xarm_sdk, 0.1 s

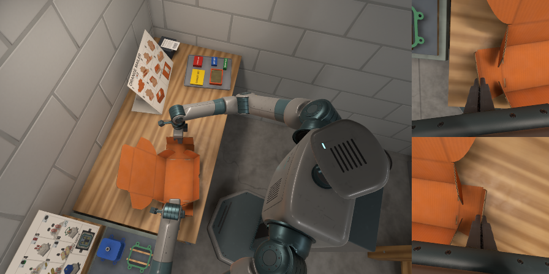R 605 -172 76, -3 8 -100, 41 -91 -8, 2. L 438 195 74, 4 -7 -100, 41 -91 8, 2. Base. Camera 287 305 1329, 14 -40 -90, -91 -41 4
right.set_servo_cartesian([605.2, -172.5, 75.8, -175.2, -0.1, 24.1])
right.set_gripper_position(14)
left.set_servo_cartesian([438.4, 195.1, 74.4, 175.3, -0.1, 24.5])
left.set_gripper_position(14)
base.move(0.0, 0.0, 0.0)

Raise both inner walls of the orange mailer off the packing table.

right.set_servo_cartesian([589.7, -138.6, 108.9, -175.9, -0.1, 24.2])
right.set_gripper_position(0)
left.set_servo_cartesian([454.1, 160.6, 108.5, 176.4, 0.2, 24.5])
left.set_gripper_position(2)
